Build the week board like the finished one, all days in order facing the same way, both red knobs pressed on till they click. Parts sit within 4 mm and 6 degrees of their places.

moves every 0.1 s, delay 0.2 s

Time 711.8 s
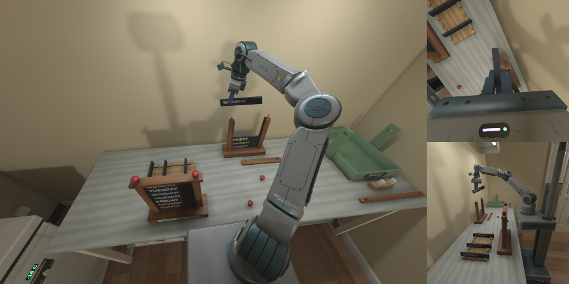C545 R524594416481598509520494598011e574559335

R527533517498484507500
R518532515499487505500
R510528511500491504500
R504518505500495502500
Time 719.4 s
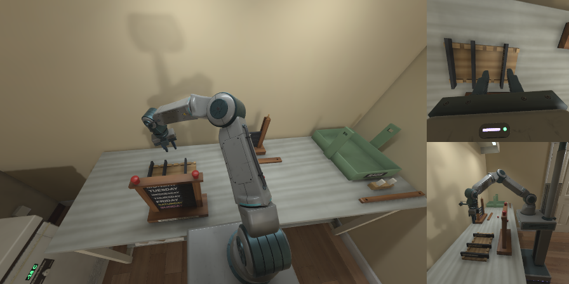C545 R440650383512598515595485529037e512561343

R445521500517505508500
R447523497517503510500
R450525494516502511500
R460526493513501511500
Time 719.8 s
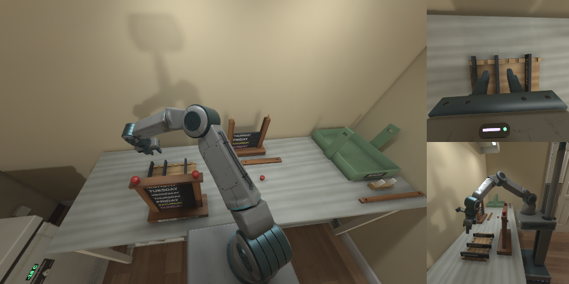C545 R417658383506593536598487517037e493568340

R471525494510500510500
R485519496507500507500
R494512498
R499505500
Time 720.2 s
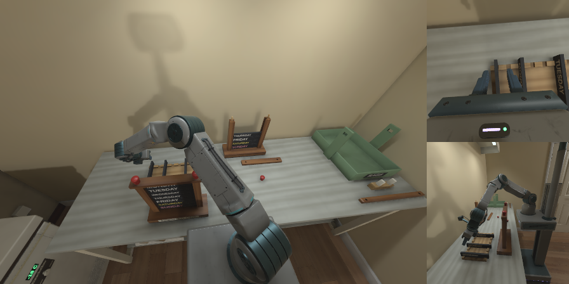C545 R402668380494586551599499514037e481573335

hold
hold
hold
R500506500
R500514500
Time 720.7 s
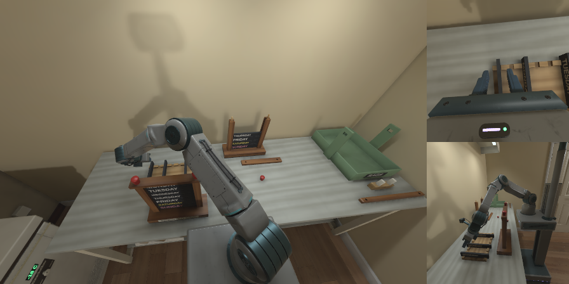C545 R401670380493585552599500514037e479575334

R500526500
R500534500
R500538500
R500536500
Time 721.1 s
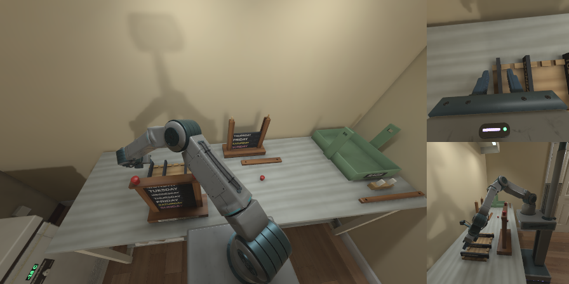C545 R401675380493585552599500514037e478578335

R500529500
R501522500
R501513500
R501507500
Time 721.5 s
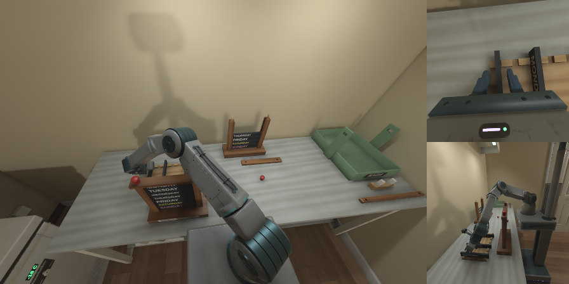C545 R401690380493585552599500514037e474587336

R500502500
hold
hold
hold
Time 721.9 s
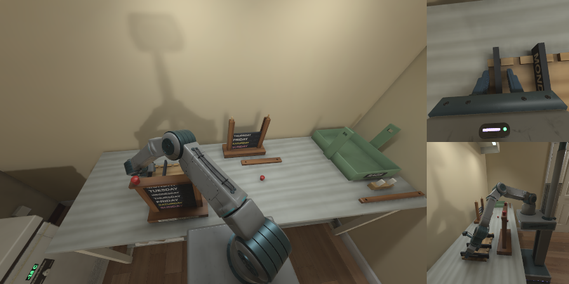C545 R401693380493585552599500514037e473589336

R500500500500500500463
hold
hold
hold
hold
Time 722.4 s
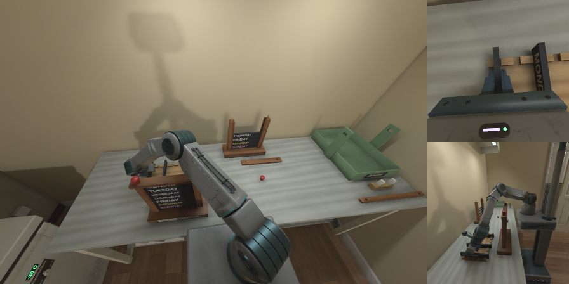C545 R401693380493585552599500514011e473589336

hold
R500495500
R500489500
R501479500
R502471500500499500500
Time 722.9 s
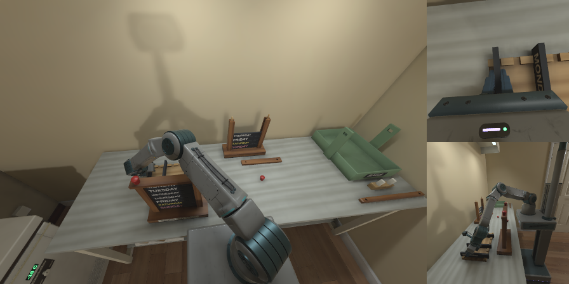C545 R401692380493585552599500514011e473589336

R504463501498498501500
R509459501495496502500
R516455504492494502500
R523453505490492502500
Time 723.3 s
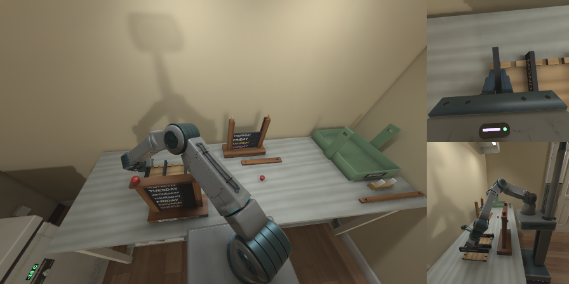C545 R402680380491586551599501516011e477581336

R529454507489491503500
R532455507488491503500
R534456508489490503500
R534456509490489503500
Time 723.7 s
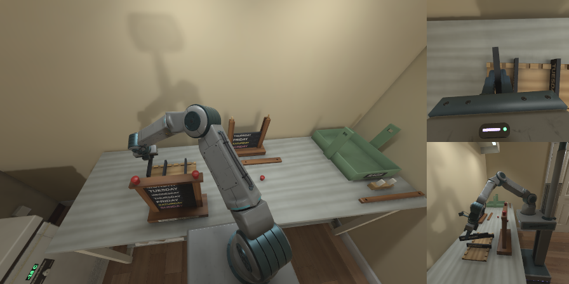C545 R412662382483591538596507526011e494568340

R536457510491488504500
R537459510492488504500e555494508
R539460511493488504500e554498507
R539461512494487504500
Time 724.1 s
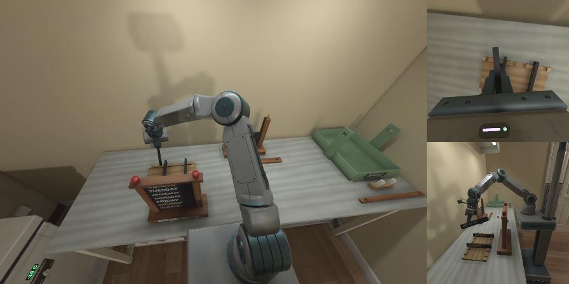C545 R426644386474594522591515540011e516560344

R541462513495486504500
R542464513496485504500
R543466514497485505500
R543468515499485505500
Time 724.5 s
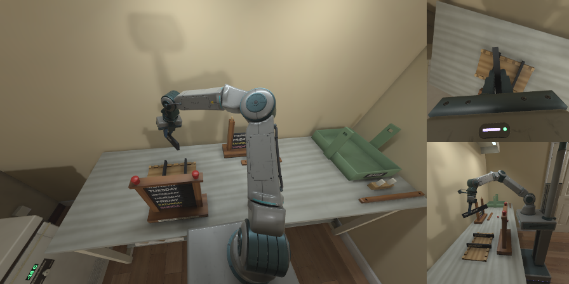C545 R442628391467594510581523554011e537559346

R545470515500484505500
R546472515501483505500
R548475517502483505500
R549477518503483505500
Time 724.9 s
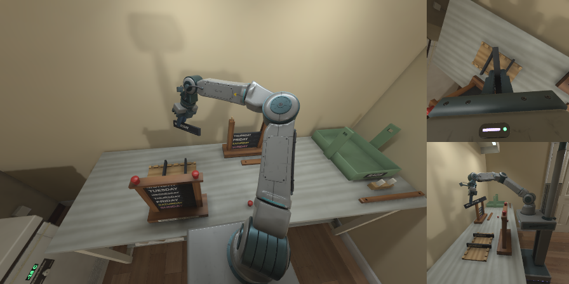C545 R460615397459591500565529570011e554562346

R549479517504483505500
R550482517505482505500
R551486518506482504500
R552489519507483503500
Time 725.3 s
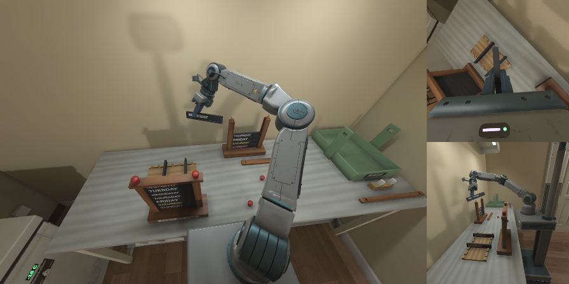C545 R479606404453588494544529585011e566568346

R553492519508483502500
R554495519508483502500
R554499519508484501500
R554504519509485501500
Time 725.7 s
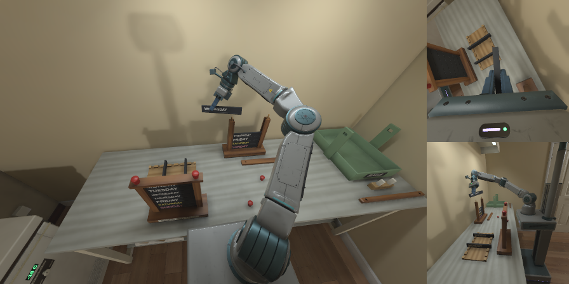C545 R501601413451587491520521596011e574574346

R554507517509486500500
R554511516509488499500
R552515515508489499500
R548519513507491499500
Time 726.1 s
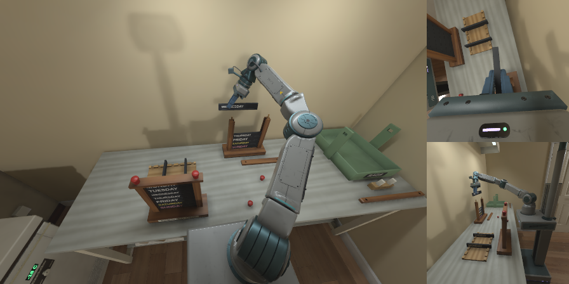C545 R523602420452587491499510600011e578579347

R537519509506494499500
R525518505504496499500
R512513502
R504508501
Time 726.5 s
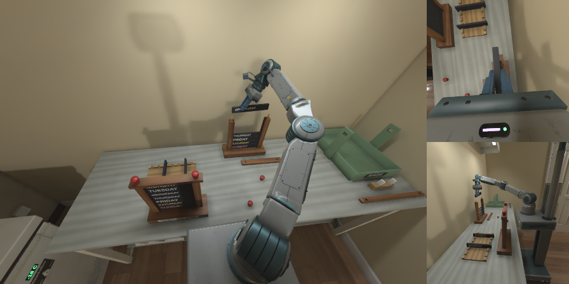C545 R540610425453588494488500599011e582584346

hold
hold
hold
hold
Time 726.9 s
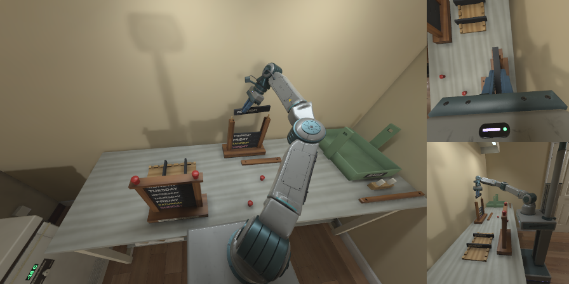C545 R543613426454588494487500599011e584586346

R500507500
R500514500
R500519501
R500519500
R500516500
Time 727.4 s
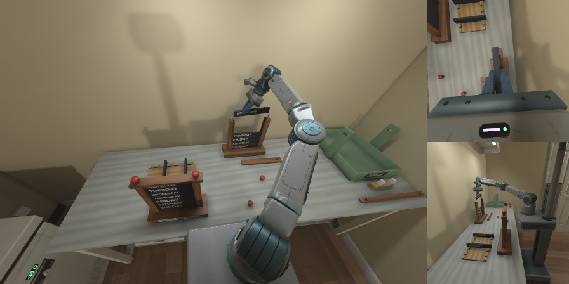C545 R542616426454588494487500599011e585587346

R501513500500500499500
R499509500
R498509499
R498509499
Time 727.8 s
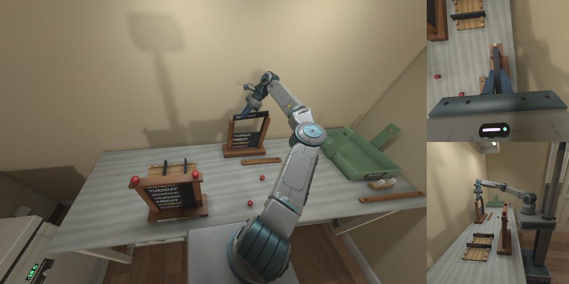C545 R543623426454589494487500599011e587590346

R499510500500500501500
R500513501500500504500
R502517500500500506500
R503524500500500505500
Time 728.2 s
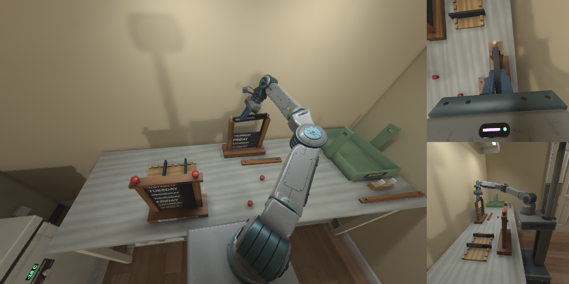C545 R542627426454588494487500599011e588592345

R501531500500500503500
R499536500
R500536500
R501530500
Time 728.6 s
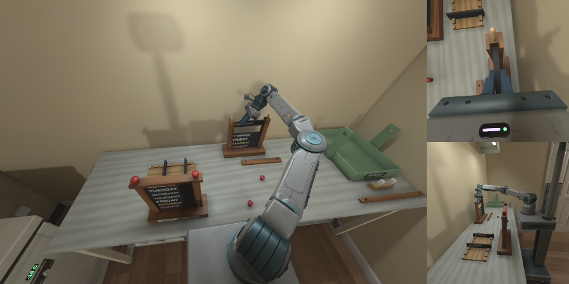C545 R542638426448585494487499599011e592599345

R500522500
R500514500
R500509500
hold
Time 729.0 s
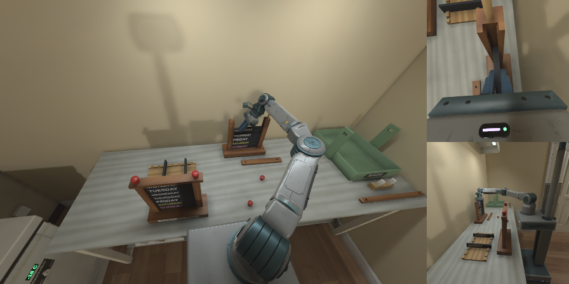C545 R542649426448585494487499599011e594605344

hold
hold
R500500500500500500526
hold
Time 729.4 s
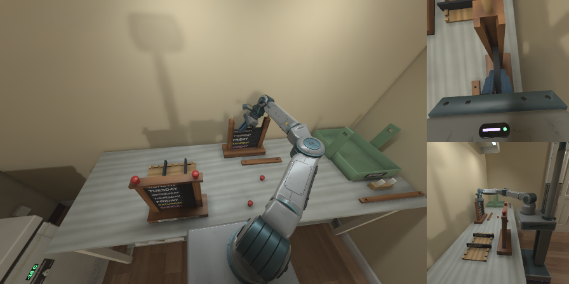C545 R543650426448585494487499599011e594606344

hold
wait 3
R500492500
R500482499
R501469495500502498500
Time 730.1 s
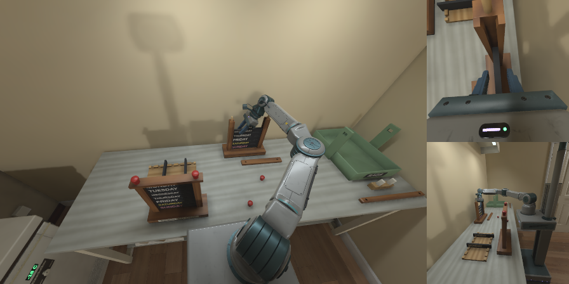C545 R543651426448585494487499599037e594606344

R501461489500504495500
R502458482500508491500
R502461477501511489500e513462476
R500465475501514487500e511461474
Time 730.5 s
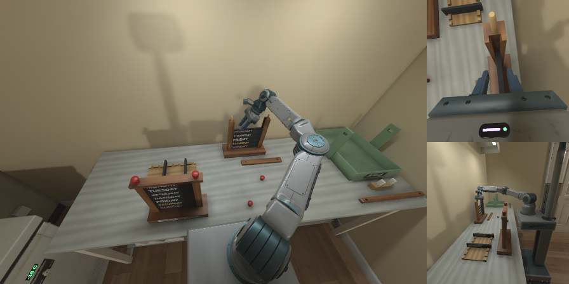C545 R543640424451587495490499599037e595599342

R497468475501515487500
R492470476502515487500
R487473477503515488500
R482476479504516489500
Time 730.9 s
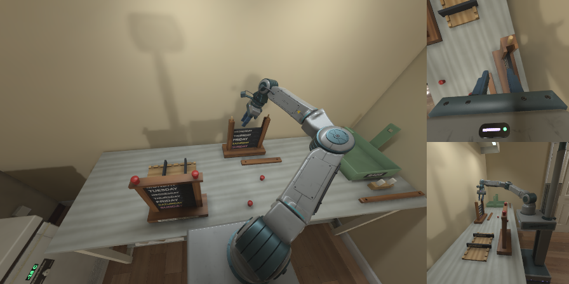C545 R543625415466594505508498600037e599583333

R478479482505516489500
R473483485506516490500
R469488488507516491500
R466493491508517491500
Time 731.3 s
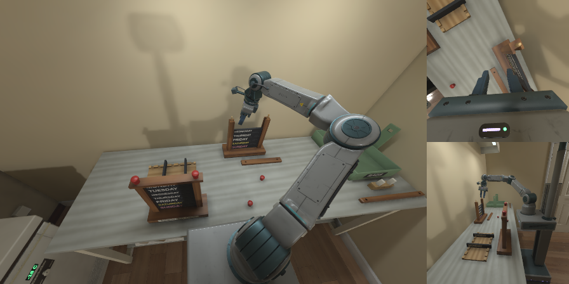C545 R536616406485598516529489595037e595565324

R465497493508517492500
R463501496509516493500
R462505497510516494500
R462508498512516495500e459483506
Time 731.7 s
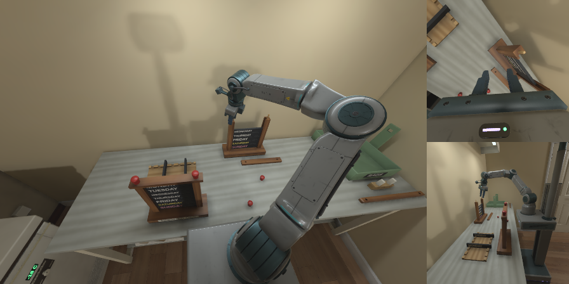C545 R523612401502596528548474584037e582551321

R461510499513516496500e459488509
R461513500513515498500
R460515501514515499500
R459519500515514501500
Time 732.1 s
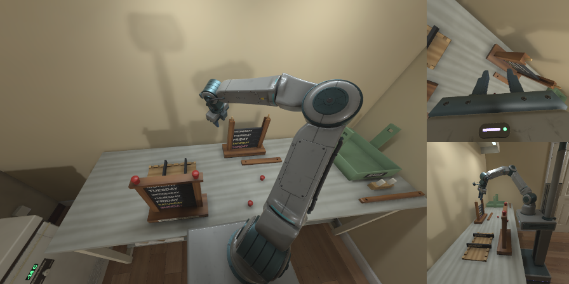C545 R508615400517590541562458566037e566543323

R458522499515513503500
R458525499515511505500e463511522
R458528499515510507500e465516524
R458531497515509510500e467518523
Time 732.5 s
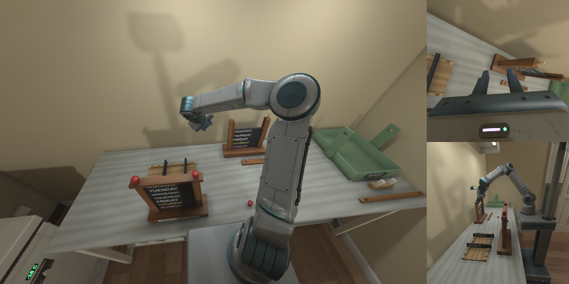C545 R492623400525580554574448543037e548543329

R459534495515507512500e469520522
R461536493513505515500e474522521
R464538491510504517500e479524520
R468539489507503519500e485525519
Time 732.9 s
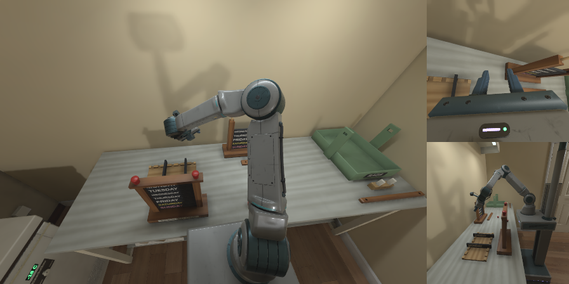C545 R474635399523571567585451522037e534550338

R472540487505501519500e489526519
R477540488503500520500e496527519
R482540489501500520500e502528520
R489536492500500517500e506528518
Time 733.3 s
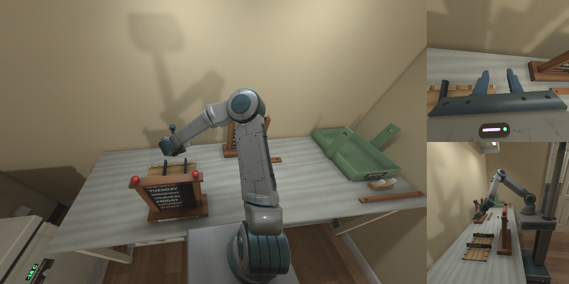C545 R461651394509567574595472514037e527560346

R494531496499500514500
R498522499499500509500
R500512500
R500505499
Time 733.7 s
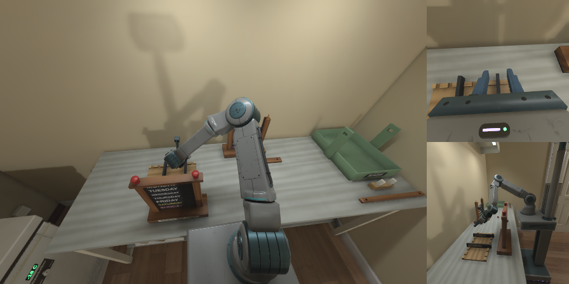C545 R455666391492567574599496514037e528571353

hold
R500500500
hold
R500500500
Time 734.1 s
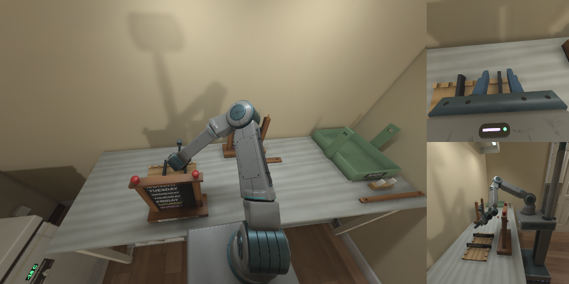C545 R455669391490567573599499514037e529574355

R500506500
R500514500
R500526500
R500534501
R501538500500500501500
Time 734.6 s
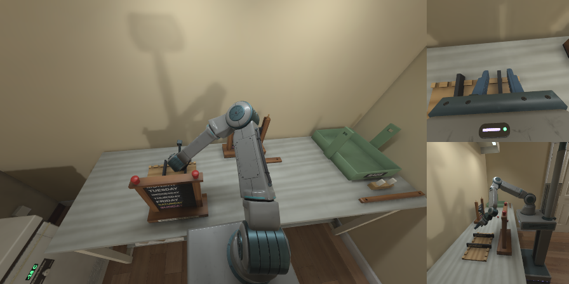C545 R455672391490567573599499514037e528576356

R500536500
R500529500
R500521500
R501513499
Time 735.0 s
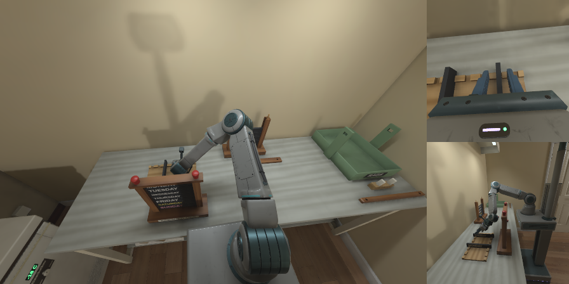C545 R455686391489567573599500514037e525587360

R500507499
R500503500
hold
hold
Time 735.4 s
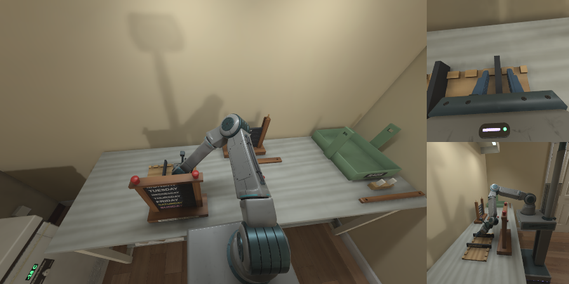C545 R455692391489567573599500514037e523592361

hold
R500500500500500500463
hold
hold
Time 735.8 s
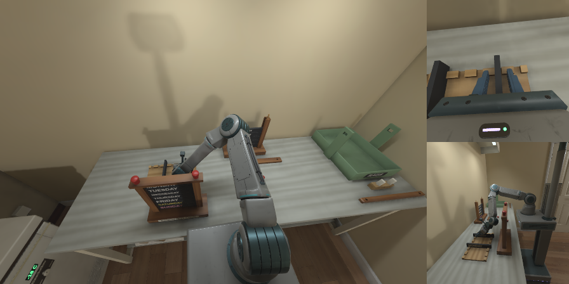C545 R455692391489567573599500514036e523592361

hold
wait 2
R500495500
R500489500
R500480500
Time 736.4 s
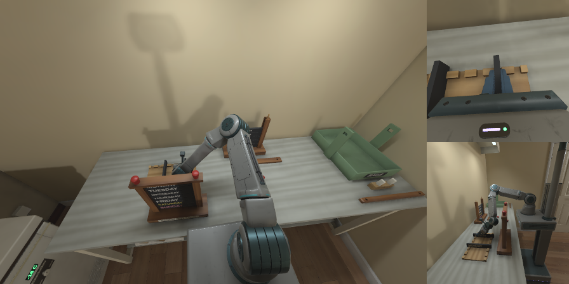C545 R455692391489567573599500514011e523592361

R500472500500499500500
R500464500500498500500
R500458500500496501500e518468489
R503456502499492502500
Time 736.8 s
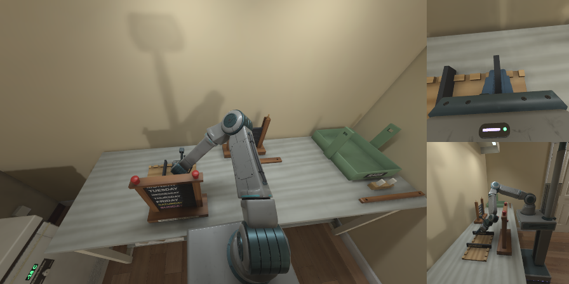C545 R455684391489567573599500515011e525586360

R506456506499488503500
R512458510499484504500
R517460513499481505500
R522461515499480505500
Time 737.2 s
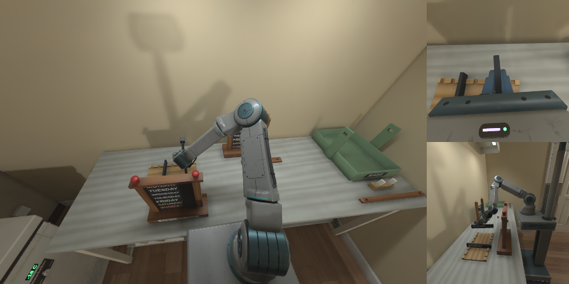C545 R457666392477567571596503528011e535572354

R524461515499480505500
R525461514500480504500
R526461513500481504500
R527460511501480503500
